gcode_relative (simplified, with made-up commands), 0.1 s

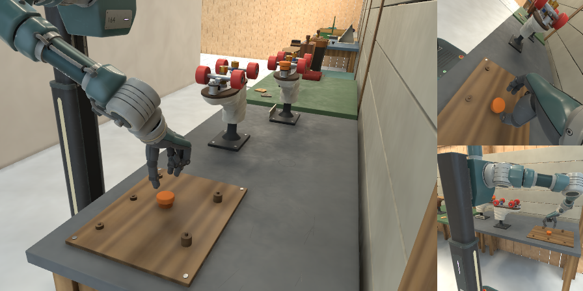R 482 -352 837, 1 0 -100, 10 100 1, 51, tips 14 14 124, 24 79 125, 6 79 125, -10 40 66, -21 39 59. Base. Camera 815 -921 1199, -32 86 -40, 93 36 5

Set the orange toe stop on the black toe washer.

G91 G1 X0.2 Y-0.1 Z-3.5 A0.0 B0.0 C0.0 S50.5
